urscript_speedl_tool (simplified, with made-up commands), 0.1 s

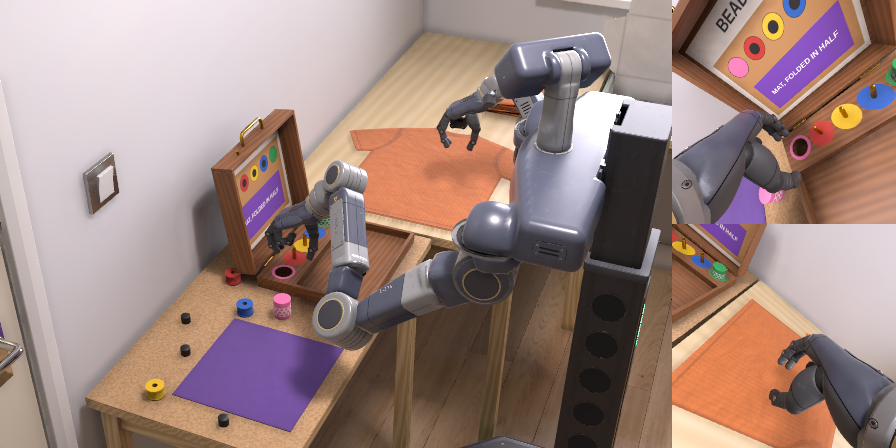R 297 1117 2066, 0 100 0, -92 0 40, 40, tips 15 19 124, 24 74 125, 6 75 125, -10 40 66, -22 39 60. L -93 1175 1695, -5 100 -5, 92 3 -40, 58, tips 15 -10 124, 24 -83 125, 6 -84 126, -10 -41 66, -21 -39 60. Base. Camera 2030, 0 55 84, 100 0 0

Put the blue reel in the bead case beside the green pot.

right: speedl(in_tool([0.000, 0.000, 0.000, 0.00, 0.00, 0.00]), a=5)
right: rq_move(148)
right: set_thumb([0.000, 0.000, 0.000])
right: set_index([0.000, 0.000, 0.000])
right: set_middle([0.000, 0.000, 0.000])
right: set_ring([0.000, 0.000, 0.000])
right: set_little([0.000, 0.000, 0.000])
left: speedl(in_tool([-0.228, -0.055, 0.011, -0.01, 0.11, 0.00]), a=5)
left: rq_move(101)
left: set_thumb([0.000, 0.000, 0.000])
left: set_index([0.000, 0.000, 0.000])
left: set_middle([0.000, 0.000, 0.000])
left: set_ring([0.000, 0.000, 0.000])
left: set_little([0.000, 0.000, 0.000])
set_base([0.000, 0.000, 0.00])
